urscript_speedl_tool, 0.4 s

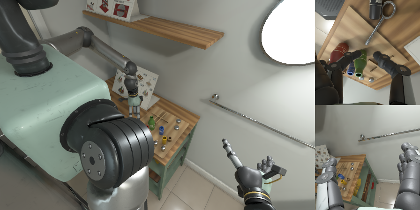R 324 460 257, 32 21 92, 90 25 -37, 126, tips 0 -75 145, 23 74 147, 0 74 147, -23 74 147. L -112 704 680, 8 100 -2, 1 2 100, 23, tips 0 21 145, 23 -100 131, 0 -20 147, -23 -94 136. Base. Camera 851, 3 68 73, 100 -4 0

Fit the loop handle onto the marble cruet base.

speedl(in_tool([0.001, -0.003, 0.000, 0.00, 0.00, 0.00]), a=5) # right
rq_move(0) # right
set_thumb([0.000, 0.000, 0.000]) # right
set_index([0.000, 0.000, 0.000]) # right
set_middle([0.000, 0.000, 0.000]) # right
set_ring([0.000, 0.000, 0.000]) # right
speedl(in_tool([0.082, 0.063, 0.145, 0.13, -0.39, 0.93]), a=5) # left
rq_move(198) # left
set_thumb([0.000, 0.000, 0.000]) # left
set_index([0.000, 0.000, 0.000]) # left
set_middle([0.000, 0.000, 0.000]) # left
set_ring([0.000, -0.007, -0.006]) # left
set_base([0.000, 0.000, 0.000])
